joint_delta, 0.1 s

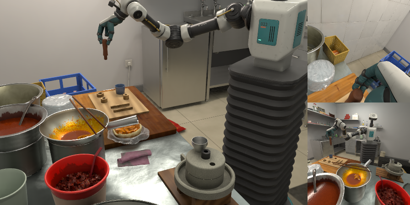R joints 35 60 92 25 -101 74, 456 -637 369, 29 4 -96, 14 -99 0, 21, tips 15 27 124, 23 63 125, 6 63 125, -10 42 57, -22 41 53. Torso joints 389. Base. Camera 1405 527 719, -68 -61 -41, -67 75 -1

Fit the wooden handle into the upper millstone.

R521490493491488484485t501507498i500497499m500497499r500500500l501499500 B500500500
